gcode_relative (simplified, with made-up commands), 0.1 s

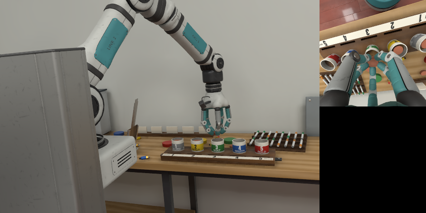R 560 -245 99, -2 -1 -100, 92 39 -2, 23, tips 0 -19 147, 19 -6 147, 12 16 147, -11 15 146, -18 -6 146. Base. Camera -591 -509 427, 91 38 -18, 37 -92 -9

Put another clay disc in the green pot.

G91 G1 X-0.5 Y-0.1 Z-4.5 A0.1 B0.1 C0.5 S7.9
